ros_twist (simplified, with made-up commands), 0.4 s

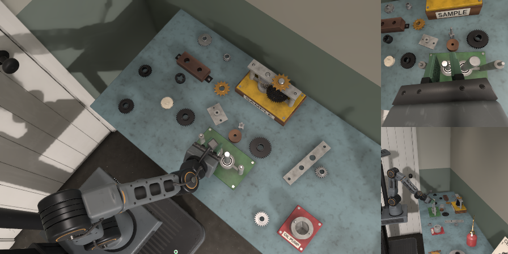R 476 -110 115, 82 9 -56, 12 -99 1, 24. Base. Camera 286 -322 1251, 16 26 -95, 65 -76 -10

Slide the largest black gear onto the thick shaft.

twist: {linear: {x: 0.055, y: -0.077, z: 0.130}, angular: {x: -0.02, y: -0.01, z: 0.36}}
gripper: {position: 0.024}
cmd_vel: {linear: {x: 0.000, y: 0.000}, angular: {z: 0.000}}
